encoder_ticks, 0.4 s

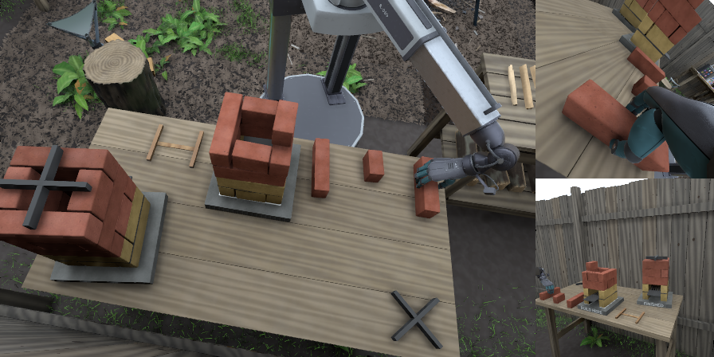R joints -21 77 262 -28 -101 130, 702 149 48, -1 0 -100, -32 -95 0, 44, tips 16 17 122, 21 77 123, 4 77 123, -13 77 119, -28 77 107. Torso joints 618. Base. Camera 1034 -498 990, -42 12 -90, 18 98 4
1810,2922,262,1729,894,3527,44,16,17,122,21,77,123,4,77,123,-13,77,119,-28,77,107,618,0,0,2048

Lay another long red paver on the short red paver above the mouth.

1817,2976,236,1710,864,3475,30,18,51,111,20,58,120,5,66,120,-13,73,118,-27,76,107,619,0,0,2048
